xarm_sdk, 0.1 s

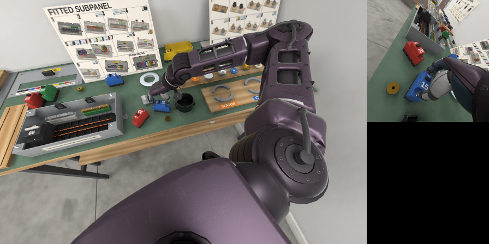R 433 -109 906, 0 0 -100, 60 80 0, 40, tips 12 12 105, 20 64 105, 5 65 105, -8 33 53, -18 33 48. Base. Camera 106 -34 1332, 41 -23 -88, -50 -87 0
arm.set_servo_cartesian([432.9, -108.6, 906.1, 179.9, 0.0, 142.9])
arm.set_gripper_position(422)
arm.move_thumb(12.4, 11.9, 104.6)
arm.move_index(19.7, 64.5, 105.5)
arm.move_middle(5.2, 64.7, 105.2)
arm.move_ring(-8.3, 33.5, 53.2)
arm.move_little(-17.6, 32.7, 48.1)
base.move(0.0, 0.0, 0.0)

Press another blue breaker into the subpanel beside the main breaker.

arm.set_servo_cartesian([432.4, -109.2, 908.8, 180.0, -0.1, 142.9])
arm.set_gripper_position(258)
arm.move_thumb(13.3, 25.0, 102.8)
arm.move_index(19.7, 55.4, 104.4)
arm.move_middle(5.2, 57.7, 104.2)
arm.move_ring(-8.3, 33.5, 50.9)
arm.move_little(-16.9, 32.7, 46.4)
base.move(0.0, 0.1, 0.0)
